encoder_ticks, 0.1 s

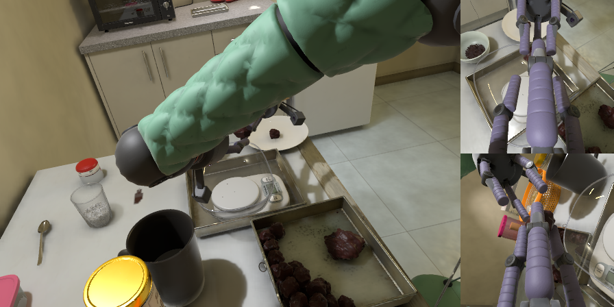R joints -14 68 20 46 74 71 -97, 611 265 970, -17 98 -9, 86 11 -50, 29. L joints 32 42 8 65 43 85 -96, 602 315 989, 16 -89 -42, -82 -36 45, 49. Torso joints 191. Camera 262 722 1312, 54 -62 -57, -81 -57 -14
1887,2817,2280,2568,2888,2855,947,29,2411,2530,2141,2785,2532,3012,953,49,191

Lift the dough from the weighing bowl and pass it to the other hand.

1886,2817,2280,2568,2888,2855,947,28,2408,2530,2143,2788,2533,3007,952,49,191
